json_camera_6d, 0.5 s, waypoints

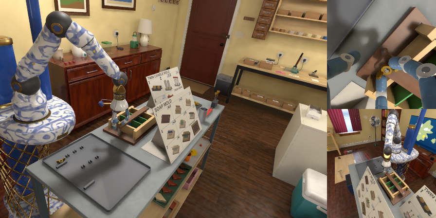R -243 74 1078, -12 87 48, 31 -42 85, 41, tips 0 -44 147, 19 11 147, -17 10 146. Base. Camera 1549, 13 -87 -47
{"arm": {"position": [-0.243, 0.074, 1.078], "rotation": [-0.942, -0.253, 0.219, 0.311, -0.421, 0.852], "gripper": 0.041, "thumb": [0.000, -0.044, 0.147], "index": [0.019, 0.011, 0.147], "middle": [-0.017, 0.010, 0.146]}, "base": [0.000, 0.000, 0.000]}

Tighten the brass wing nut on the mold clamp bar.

{"arm": {"position": [-0.250, 0.069, 1.086], "rotation": [-0.109, -0.475, 0.873, 0.986, 0.061, 0.156], "gripper": 0.041, "thumb": [0.000, -0.044, 0.147], "index": [0.016, 0.014, 0.146], "middle": [-0.019, 0.006, 0.147]}, "base": [0.000, 0.000, 0.000]}
